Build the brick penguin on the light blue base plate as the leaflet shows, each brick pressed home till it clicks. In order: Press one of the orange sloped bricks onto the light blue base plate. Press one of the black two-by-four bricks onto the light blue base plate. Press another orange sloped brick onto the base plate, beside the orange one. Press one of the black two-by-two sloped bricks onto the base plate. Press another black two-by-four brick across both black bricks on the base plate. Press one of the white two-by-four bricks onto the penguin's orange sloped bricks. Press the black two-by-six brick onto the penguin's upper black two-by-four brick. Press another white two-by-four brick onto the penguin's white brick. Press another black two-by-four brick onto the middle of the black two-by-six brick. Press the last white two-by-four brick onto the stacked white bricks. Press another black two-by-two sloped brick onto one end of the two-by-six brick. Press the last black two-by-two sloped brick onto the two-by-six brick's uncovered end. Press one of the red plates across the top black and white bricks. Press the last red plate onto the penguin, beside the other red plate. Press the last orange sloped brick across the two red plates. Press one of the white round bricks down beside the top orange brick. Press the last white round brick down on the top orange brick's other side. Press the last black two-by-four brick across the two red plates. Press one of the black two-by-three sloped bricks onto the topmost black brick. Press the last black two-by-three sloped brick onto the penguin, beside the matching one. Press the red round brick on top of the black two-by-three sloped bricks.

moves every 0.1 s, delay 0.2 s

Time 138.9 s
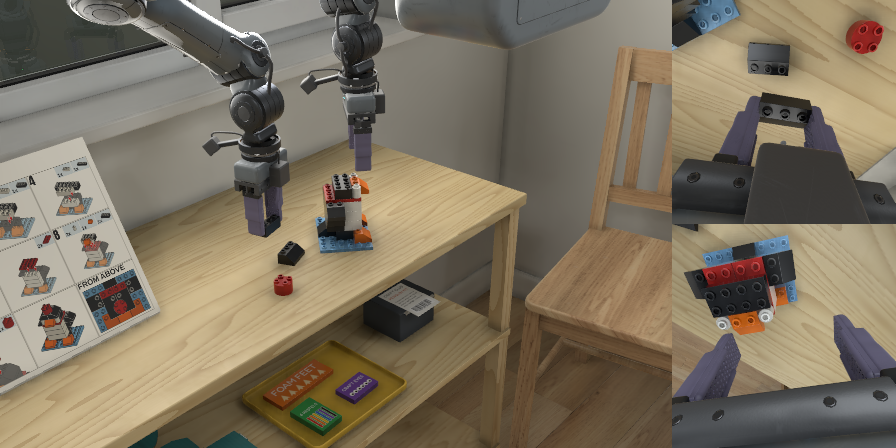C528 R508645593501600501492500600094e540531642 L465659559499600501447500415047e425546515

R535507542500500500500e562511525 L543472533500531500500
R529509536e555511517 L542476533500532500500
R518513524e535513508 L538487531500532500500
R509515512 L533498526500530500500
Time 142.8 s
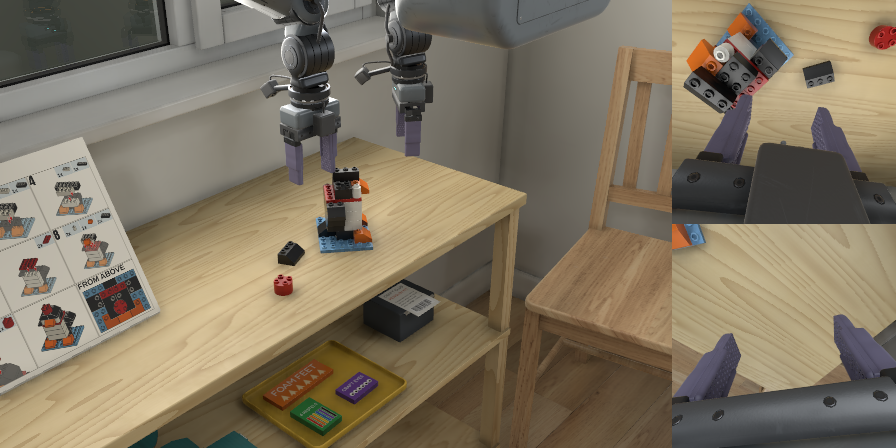C528 R530651619500600500492500600094e577538656 L482645567499600501430500428063e432538532

L489542487500483500500
L495533495501491500500
L498522499501496500500
L499512500
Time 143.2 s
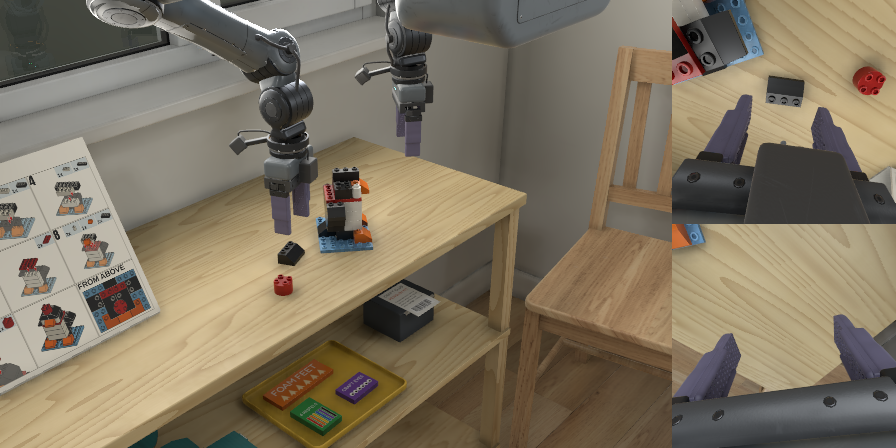C528 R530651619500600500492500600094e577538656 L475661558499600500460499408063e428550519

L500504500500500500500
L500500500
hold
L500501500
L500510500
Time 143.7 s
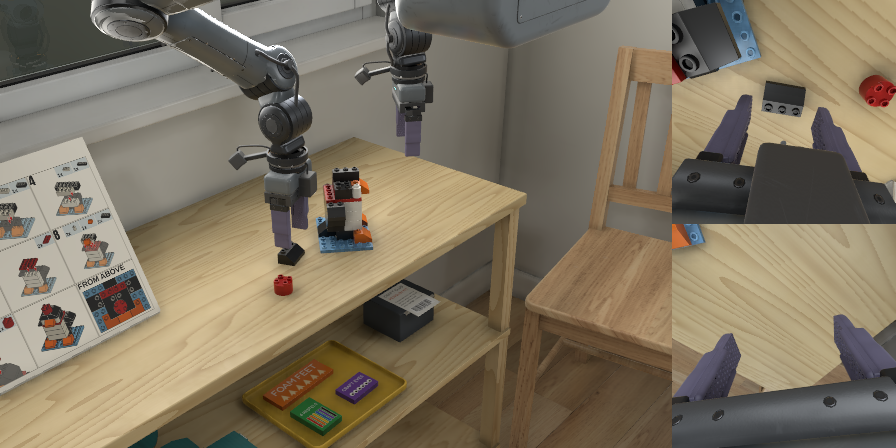C528 R530651619500600500492500600094e577538656 L474668558499600500464500407063e429554518

L500519500
L500519500e505509505
L500514500500500500460
L499509501500500500460
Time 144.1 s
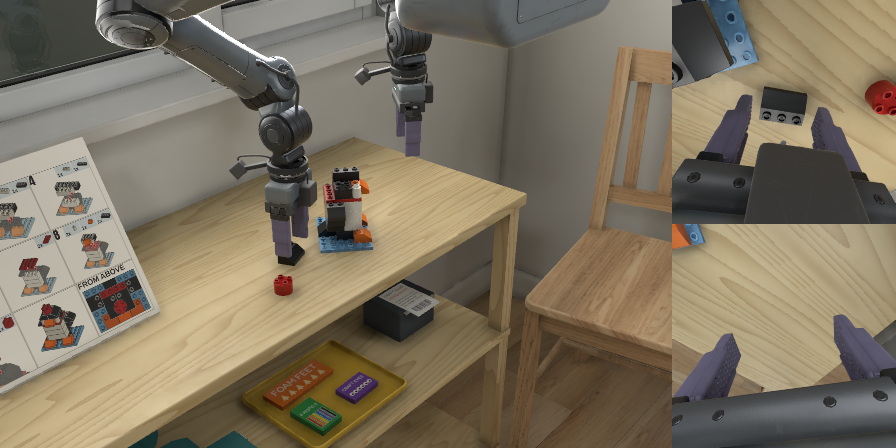C528 R530651619500600500492500600094e577538656 L474673558499600500463500407063e430557519

L500506500500500500460
L500503500
L500501500500500500460
L500500500500500500490
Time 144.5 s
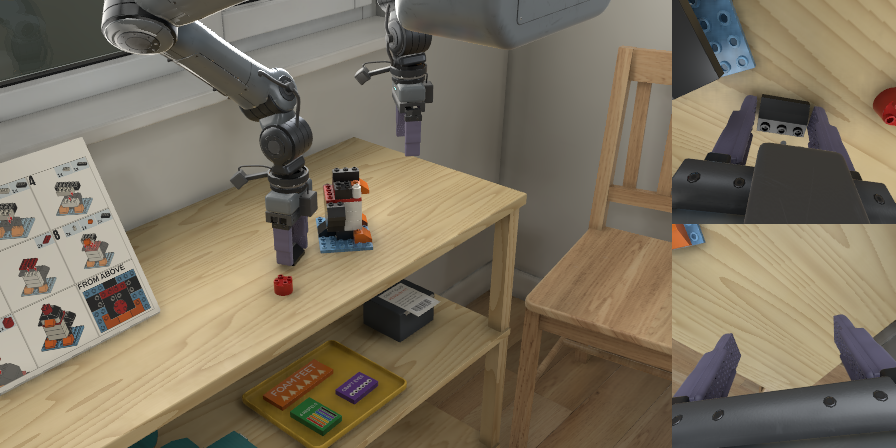C528 R530651619500600500492500600094e577538656 L474677558499600500463500407048e431559520

L500500500500500500490
L500500500500500500490
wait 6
L501487500500502500500
L502472501500504500500
L506459505500511500500
L513451509500520500500
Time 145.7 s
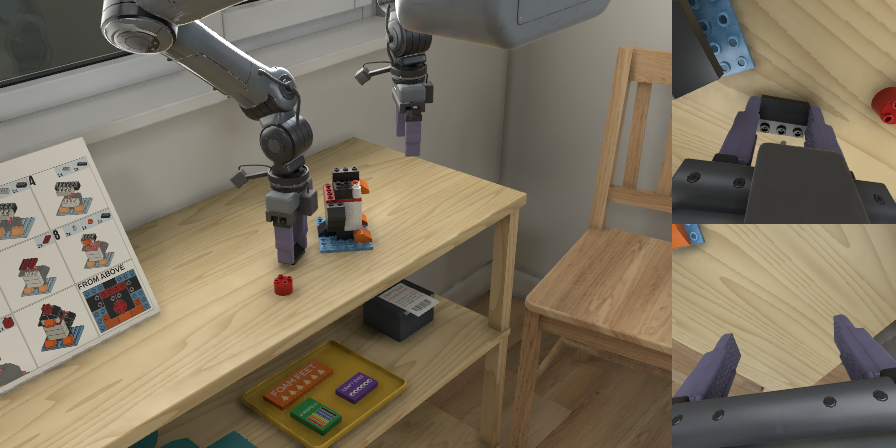C528 R530651619500600500492500600094e577538656 L474675558500600500462500407047e431558520

L522449515500528500500e504465526
L529453519499534501500
L534459523499539501500
L537468524499542500500
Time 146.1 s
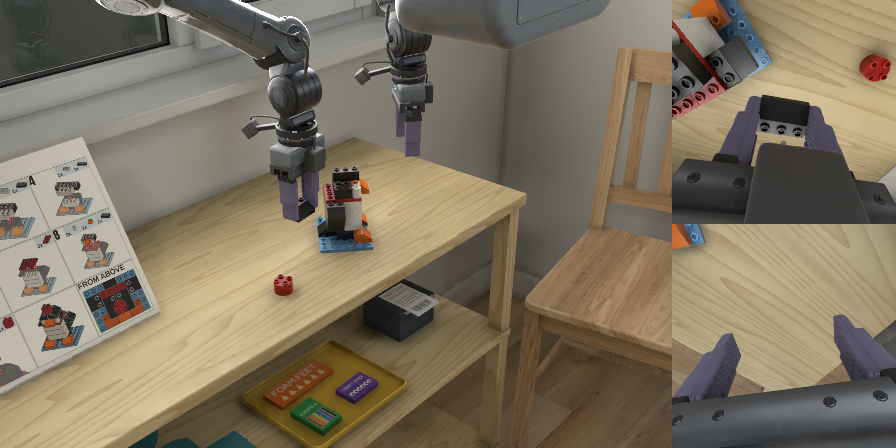C528 R530651619500600500492500600094e577538656 L480654562500600501438501422047e429545525

L533486521500541500500
L526503517500536500500
L515513509500521500500
L505517503
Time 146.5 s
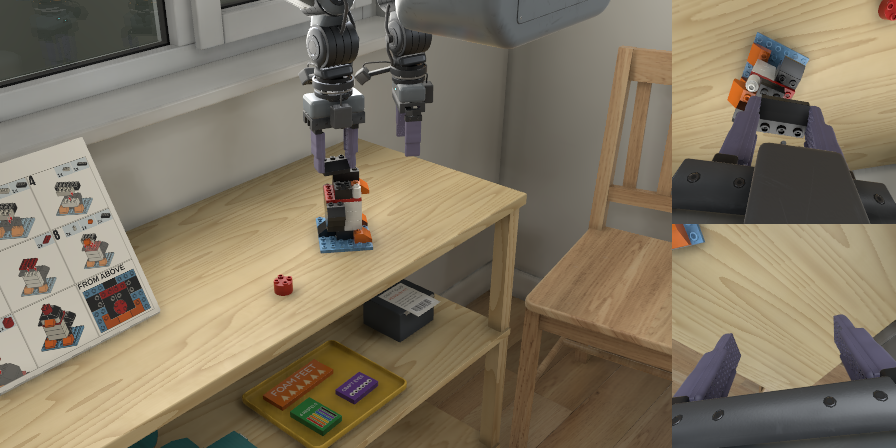C528 R530651619500600500492500600094e577538656 L495641571499600501404499473047e439535542

L500512500
hold
hold
hold
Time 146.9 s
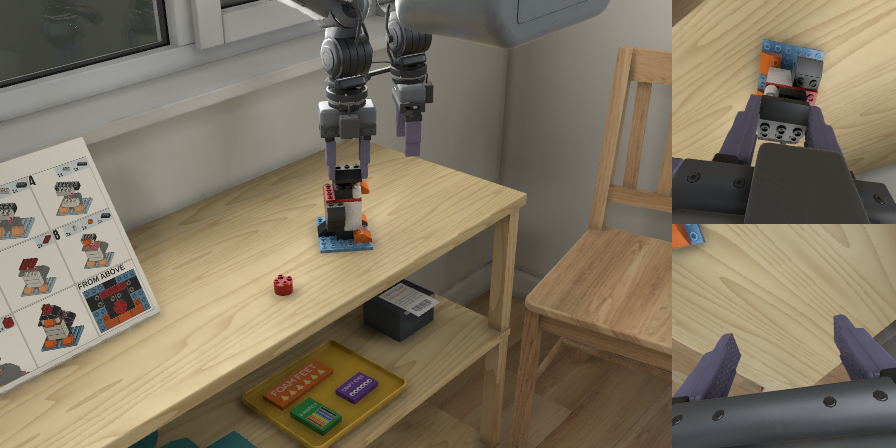C528 R530651619500600500492500600094e577538656 L499647574499600501400499492047e444539546

L499502501
L499505503e502501502
L500505502e501499502
L500503501
